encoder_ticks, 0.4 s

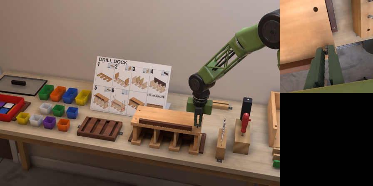R joints -6 32 111 0 37 56, 775 79 148, 0 0 -100, -76 -65 0, 9. Torso joints 614. Base. Camera -250 1138 1224, 69 -49 -53, -58 -82 1
1977,2417,3311,2049,2465,2682,9,614,0,0,2048

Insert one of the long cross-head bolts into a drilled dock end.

1976,2428,3318,2049,2447,2682,0,614,0,0,2048
